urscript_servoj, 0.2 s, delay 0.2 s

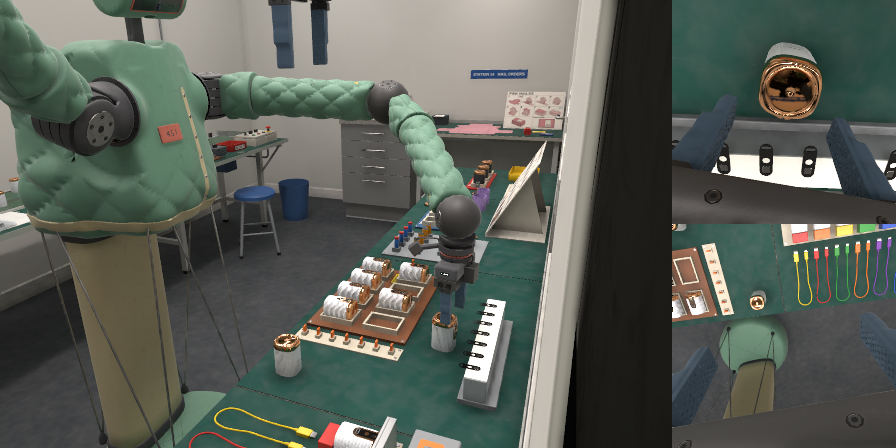R joints -19 132 31 105 129 -85 32, 676 -401 615, 0 0 -100, 0 -100 0, 110. L joints 90 10 -112 74 -85 69 49, 862 -103 95, 0 0 -100, 25 97 0, 70. Torso joints 736. Camera 958 -1064 624, -33 89 -33, 94 34 -3
servoj([-0.3279, 2.2968, 0.5372, 1.8364, 2.2487, -1.4826, 0.5535]) # right
rq_move(0) # right
servoj([1.5625, 0.1729, -1.9496, 1.2953, -1.4772, 1.1964, 0.8601]) # left
rq_move(92) # left
set_torso([0.736])

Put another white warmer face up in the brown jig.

servoj([-0.3280, 2.2975, 0.5377, 1.8353, 2.2493, -1.4833, 0.5530]) # right
servoj([1.5485, 0.1833, -1.9722, 1.3276, -1.4963, 1.1671, 0.9047]) # left
